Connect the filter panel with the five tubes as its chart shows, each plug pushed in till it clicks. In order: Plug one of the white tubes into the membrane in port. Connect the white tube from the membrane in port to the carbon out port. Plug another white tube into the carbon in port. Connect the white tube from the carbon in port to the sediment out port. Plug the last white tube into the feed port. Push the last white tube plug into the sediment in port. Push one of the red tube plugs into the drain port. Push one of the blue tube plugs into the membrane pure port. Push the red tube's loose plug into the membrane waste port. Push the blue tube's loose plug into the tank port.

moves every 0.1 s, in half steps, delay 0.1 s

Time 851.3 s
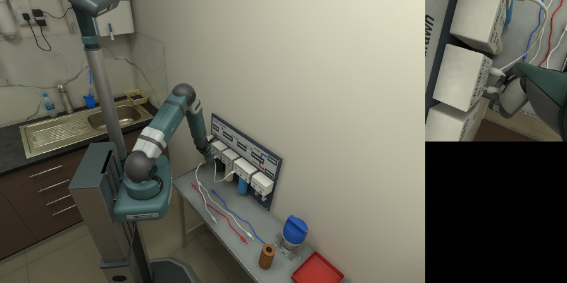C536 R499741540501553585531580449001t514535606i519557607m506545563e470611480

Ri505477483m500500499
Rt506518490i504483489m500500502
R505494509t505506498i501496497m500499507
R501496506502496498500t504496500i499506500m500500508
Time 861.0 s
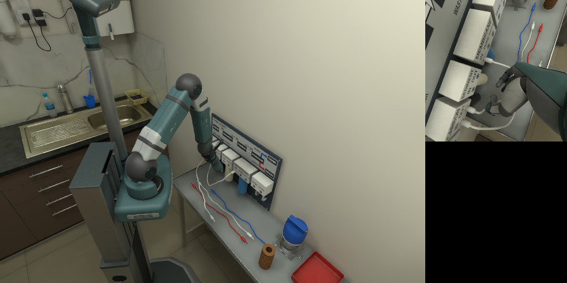C536 R513726500508557582543572446012t517528606i517567608m506543574e477591457

R557474394497498475500
R555474394493496471500
R552476397492494469500
R544480415491496473500
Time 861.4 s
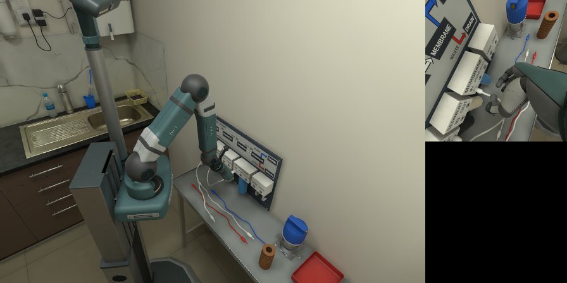C536 R525720478517558580559559445011t517528606i517566607m506543574e484588444

R534486436492498479500
R521494462495498487500
hold
hold
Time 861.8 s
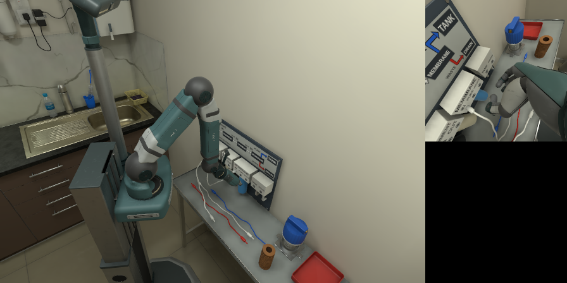C536 R529718469522559578565550444011t517528606i517566607m506543574e486588439

R502500498500500500500
B500500501
R500500500 B500500505
B500500511
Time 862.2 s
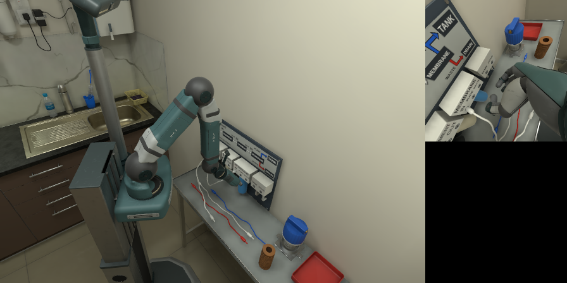C536 R529718470521559578566550444011t517528606i517566607m506543574e486588439

B500500520
B500500528
B500500536
B500500543
